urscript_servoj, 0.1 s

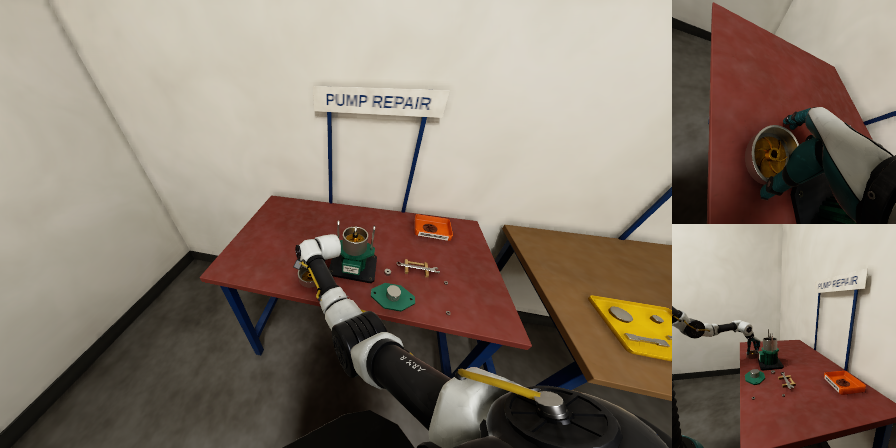R joints 39 -4 53 7 -57 -18, 644 -157 47, -1 0 -100, 95 31 -1, 96, tips 16 -12 123, 24 106 124, 6 106 126, -10 40 66, -21 39 60. Torso joints 438. Base. Camera 73 -36 733, 73 -30 -62, -38 -92 0
servoj([0.6856, -0.0746, 0.9265, 0.1307, -0.9972, -0.3195])
rq_move(0)
set_thumb([0.016, -0.012, 0.123])
set_index([0.024, 0.106, 0.124])
set_middle([0.006, 0.106, 0.126])
set_ring([-0.010, 0.040, 0.066])
set_little([-0.021, 0.039, 0.060])
set_torso([0.438])
set_base([0.000, 0.000, 0.0000])

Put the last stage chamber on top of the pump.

servoj([0.6892, -0.0745, 0.8784, 0.1347, -0.9504, -0.3262])
set_little([-0.021, 0.039, 0.059])
